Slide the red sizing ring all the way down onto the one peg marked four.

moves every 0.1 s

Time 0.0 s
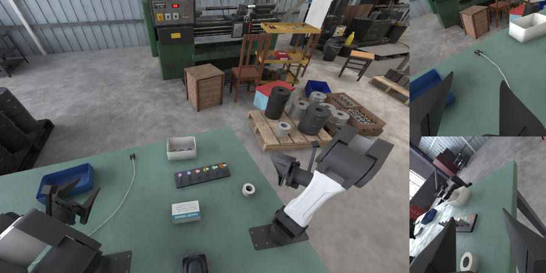C544 R570636361429523566568544558075 L398637330518537591586538467075

L500500500500500500460
L504501504500502501460
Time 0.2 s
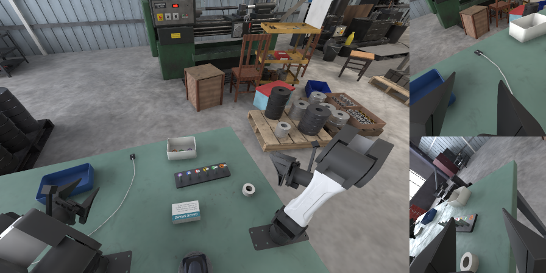C544 R570636361429523566568544558075 L398637330518537591586538467058

L510501509499504503460
L519502520498508507467
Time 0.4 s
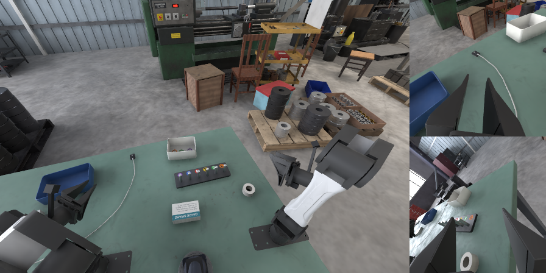C544 R570636361429523566568544558075 L400637331522537590585539464018

L527503532496511512500
L532504542495512515500
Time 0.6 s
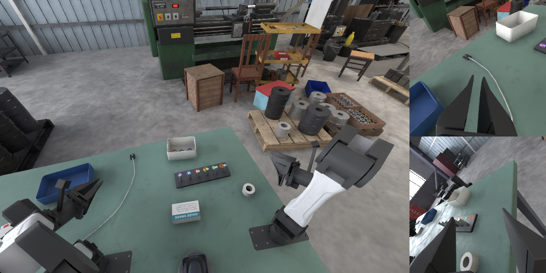C544 R570636361429523566568544558075 L407637335529540587578542454014

L533504548495512518500
L531504552496511519500
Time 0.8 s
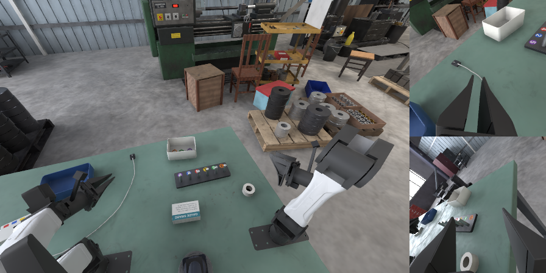C544 R570636361429523566568544558075 L415639341536545582570546445014

L530504555497510521500
L531503556498510522500
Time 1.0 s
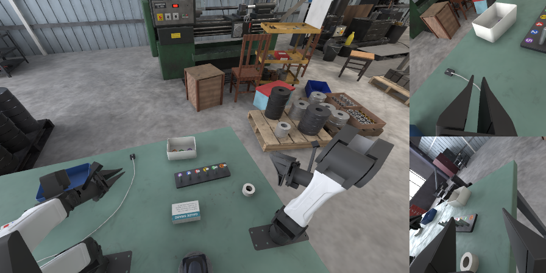C544 R570636361429523566568544558075 L422639348539550577560550437014

L534503554499511522500
L535501554499512522500
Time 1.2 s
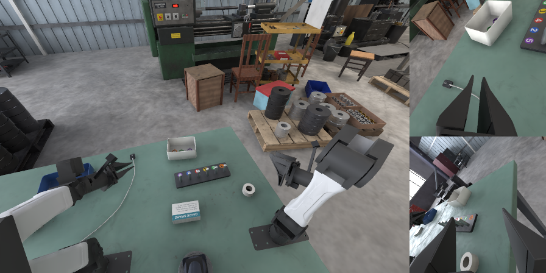C544 R570636361429523566568544558075 L428639356541554573550554432014

L536501553498513521500
L537503553498514522500
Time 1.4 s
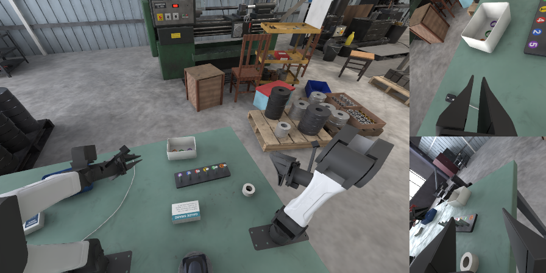C544 R570636361429523566568544558075 L435638364542558570539558429014

L537508551496516522500
L538514547494517522500
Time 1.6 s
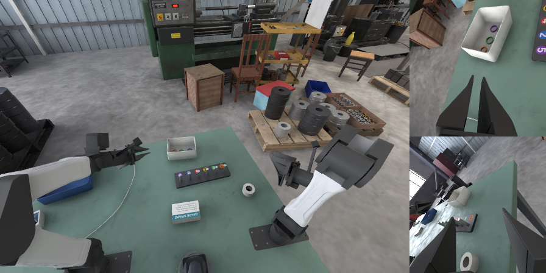C544 R570636361429523566568544558075 L441638373542561567528561426014

L538517544493517522500
L539519540493518521500
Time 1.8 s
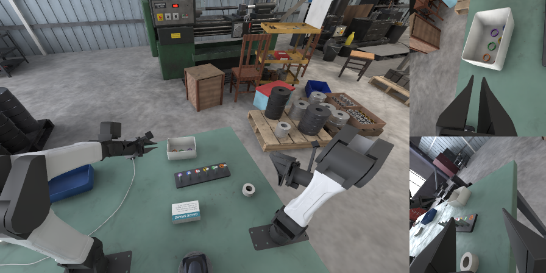C544 R570636361429523566568544558075 L448638381542566562515562423014

L537519537492517521500
L533518533492516520500
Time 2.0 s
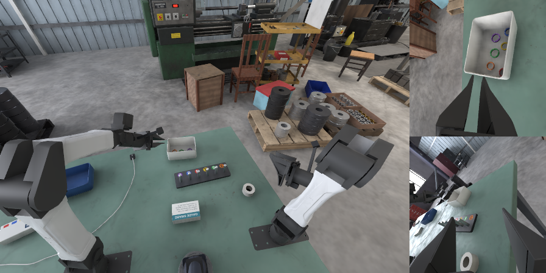C544 R570636361429523566568544558075 L455639389542570558503562422014

L528517528492515519500
L524518522492514517500
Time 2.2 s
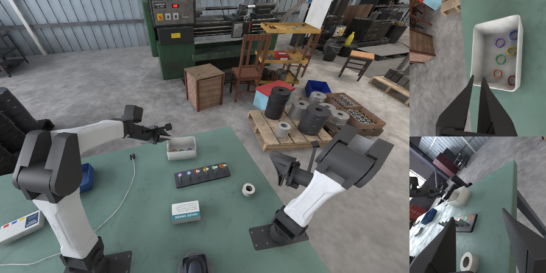C544 R570636361429523566568544558075 L460640395540574554493561421014

L521517517492513516500
L518516513492511514500
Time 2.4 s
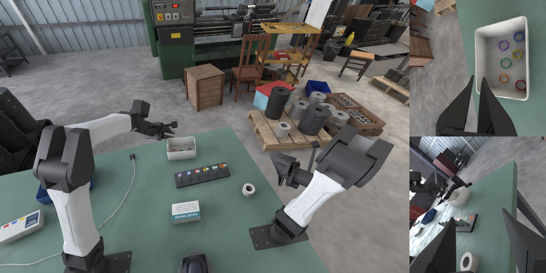C544 R570636361429523566568544558075 L464641399539577551484560421014

L515514509493510513500
L513512507493509511500
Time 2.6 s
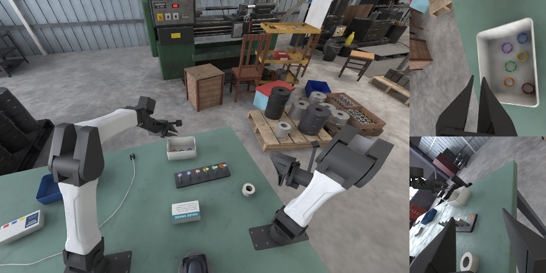C544 R570636361429523566568544558075 L467642402537580548478558421014

L512512505493508510500
L511510504494507509500
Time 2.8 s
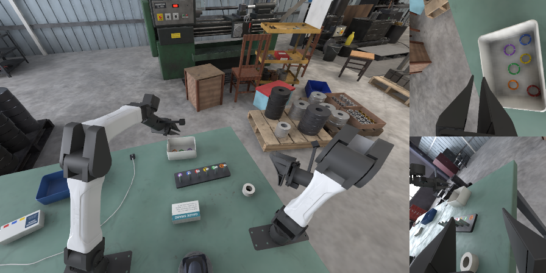C544 R570636361429523566568544558075 L470642404536581546473556422014

L508510501494506508500
L504510497
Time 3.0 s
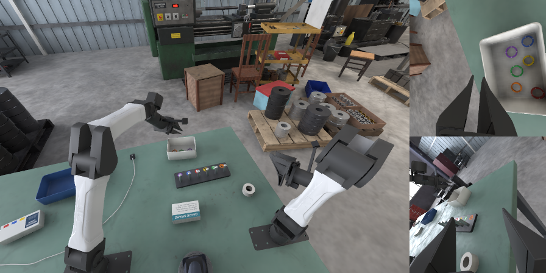C544 R570636361429523566568544558075 L472642406535583544469554422014

L500509495
L498508494496502504500
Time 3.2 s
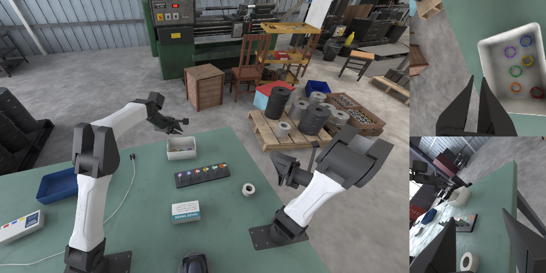C544 R570636361429523566568544558075 L472643405534584542468552421014

hold
hold
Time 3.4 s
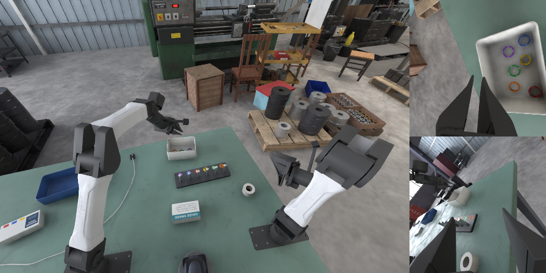C544 R570636361429523566568544558075 L472644405534585541467551421014

L498504497499501503510
L497504496500502504500
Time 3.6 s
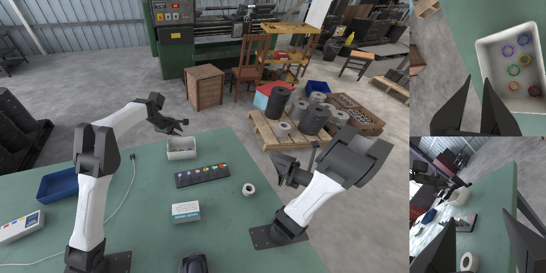C544 R570636361429523566568544558075 L472644405533585540467551421024

L495503495502505507500
L492504493504509512500
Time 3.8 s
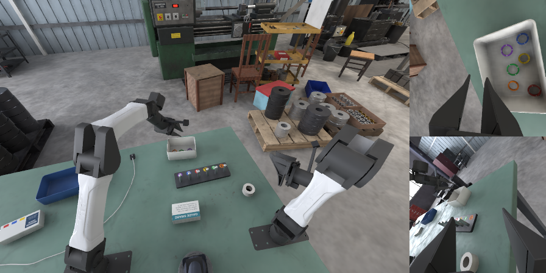C544 R570636361429523566568544558075 L471644404532586540464551421024

L490503492506513517500
L487502491508516520500
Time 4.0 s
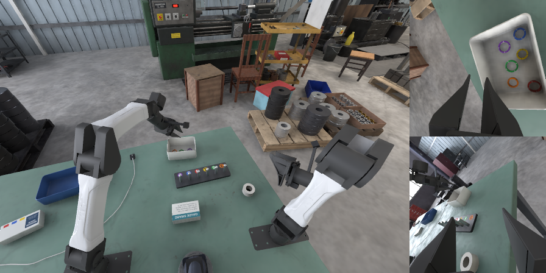C544 R570636361429523566568544558075 L471645403529586541457550425024

L485501490508517523500
L482500490509518524500
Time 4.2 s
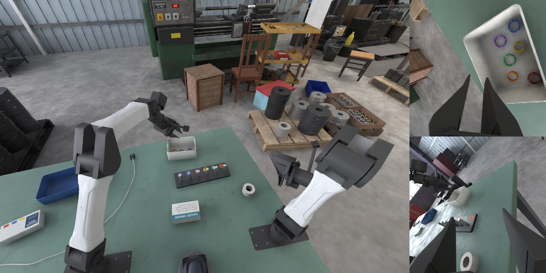C544 R570636361429523566568544558075 L469645402524587543447549431024

L481501490509518524500
L481502490509519525500
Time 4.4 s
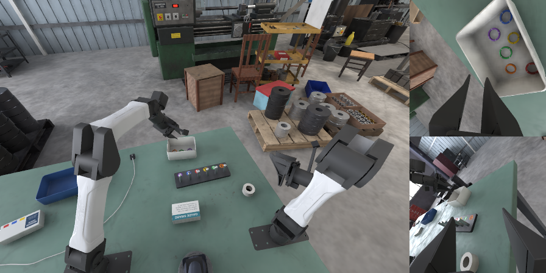C544 R570636361429523566568544558075 L468645401519588544437545437024

L482502491509519525500
L482501493510519525500
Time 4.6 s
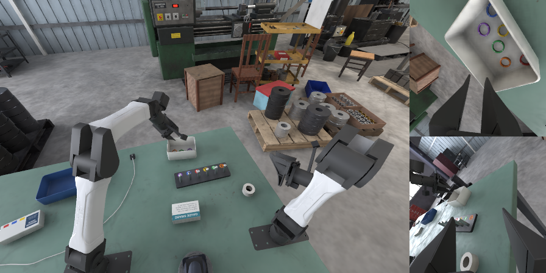C544 R570636361429523566568544558075 L466645399513588546427540444024

L482500494511519524500
L482498496511519524500
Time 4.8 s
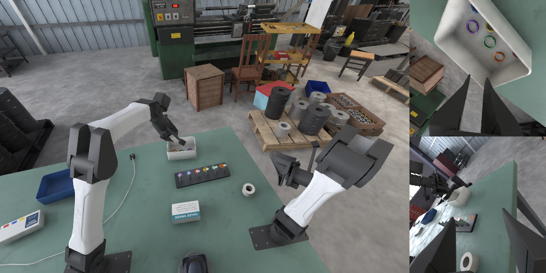C544 R570636361429523566568544558075 L464646397508588548419533452024

L483497497512519524500
L483496499512519524500
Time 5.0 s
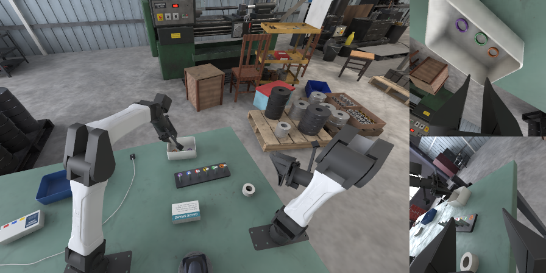C544 R570636361429523566568544558075 L462646395503586551412527461024

L483495498512519524500
L484495499513519524500
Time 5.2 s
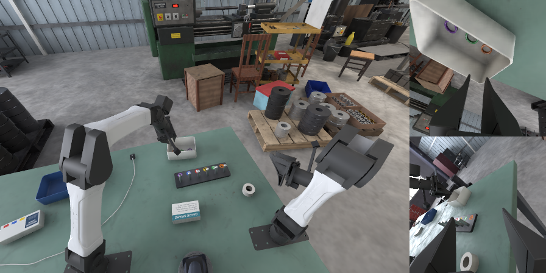C544 R570636361429523566568544558075 L460646394499584554407518469024

L484496499513519523500
L485498501512517521500
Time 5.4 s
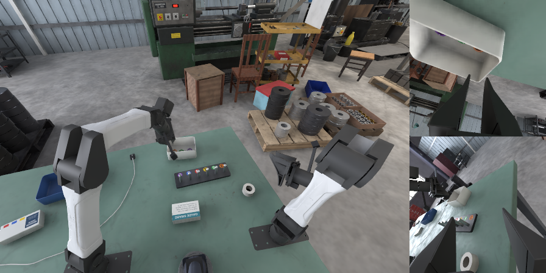C544 R570636361429523566568544558075 L458647392495582558403510478024

L486500504511514517500
L488502507509510512500
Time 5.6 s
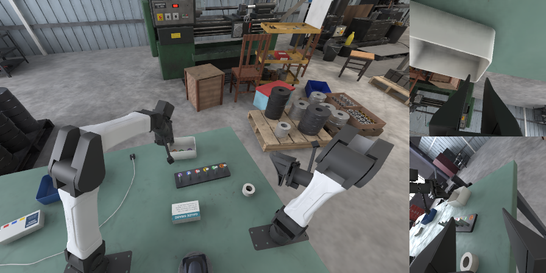C544 R570636361429523566568544558075 L456648391493579561401502485024

L491502508
L495500508
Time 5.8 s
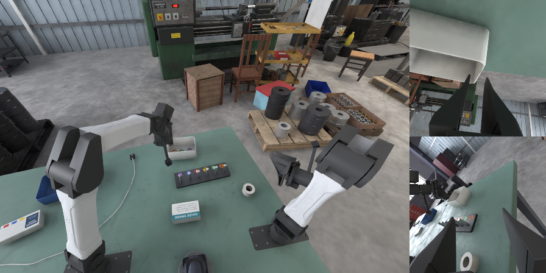C544 R570636361429523566568544558075 L454649391492578562401499488024

hold
L499496506
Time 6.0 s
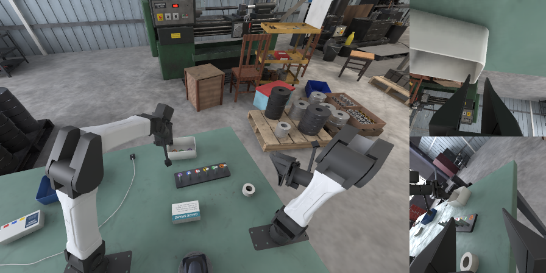C544 R570636361429523566568544558075 L454650392492577563401499489024

hold
hold
hold
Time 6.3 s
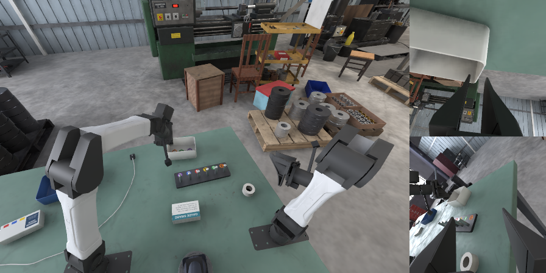C544 R570636361429523566568544558075 L454649392492576564401499489024

L498498504502500501500
L497501505
L497505505503499501500
L497510505
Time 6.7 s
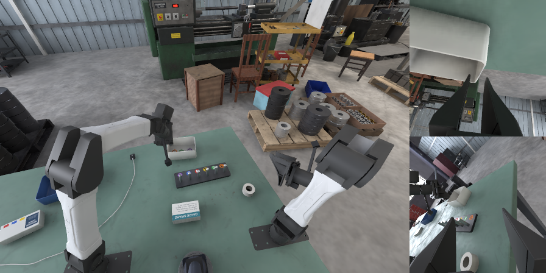C544 R570636361429523566568544558075 L454650393492576564401499489024

L497511505
L498509506
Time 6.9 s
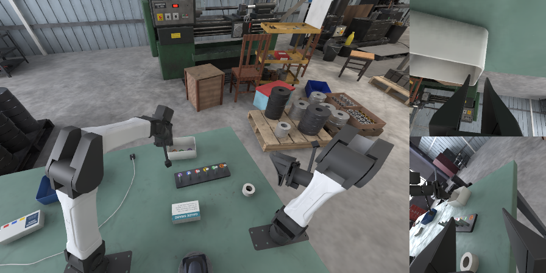C544 R570636361429523566568544558075 L454652392491576564401499489024

L499506507
hold
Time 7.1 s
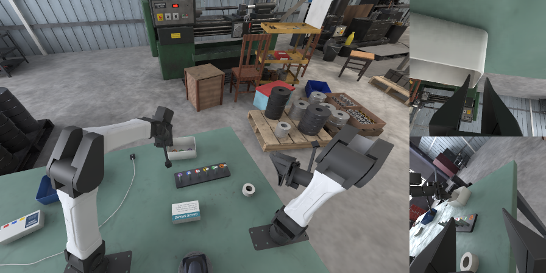C544 R570636361429523566568544558075 L453653393491576565401499488024

hold
L499500503501500501482
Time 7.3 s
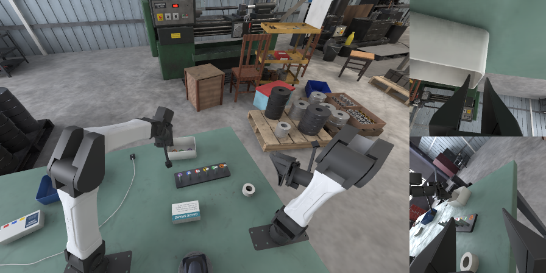C544 R570636361429523566568544558075 L454653393492575565401499488024

hold
hold
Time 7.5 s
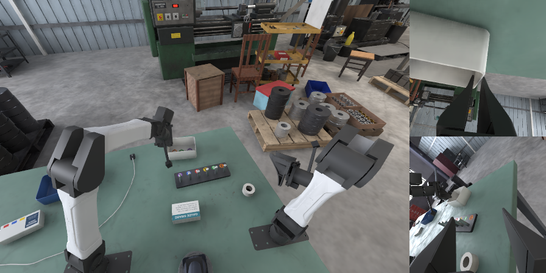C544 R570636361429523566568544558075 L454653394492575565401499488003

hold
L498501502501500501497
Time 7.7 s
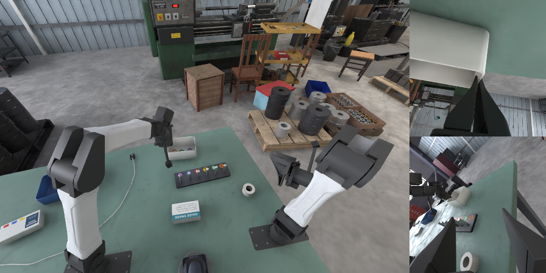C544 R570636361429523566568544558075 L454653394492575565401499488003

hold
hold
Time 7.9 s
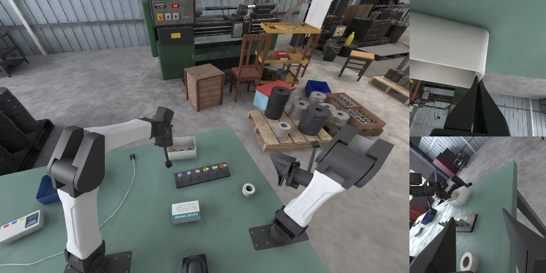C544 R570636361429523566568544558075 L454653394492575565401499488002

L499501502501500501509
hold
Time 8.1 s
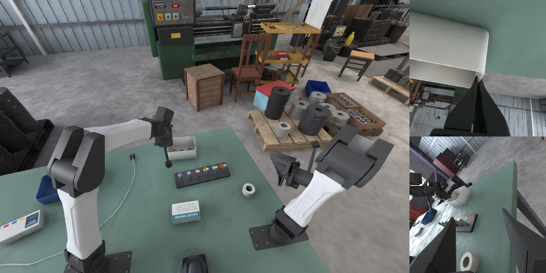C544 R570636361429523566568544558075 L454653394492575565401499489002

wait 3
L497500500
L495500497
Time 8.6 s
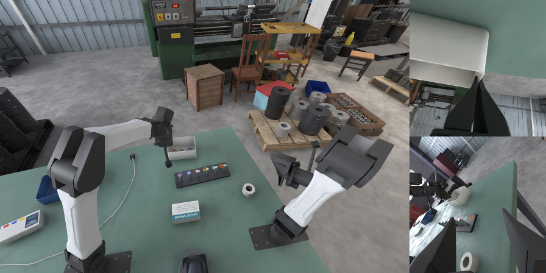C544 R570636361429523566568544558075 L454653394492575565401499489003

L492500491
L489500485
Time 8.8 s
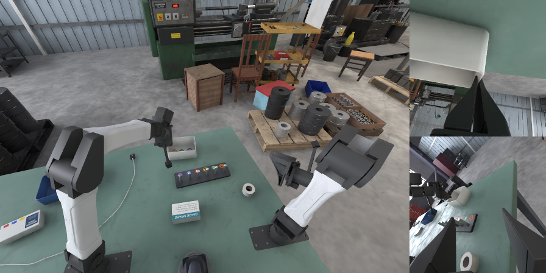C544 R570636361429523566568544558075 L453653393492574566401499489003

L487501481
L488501480
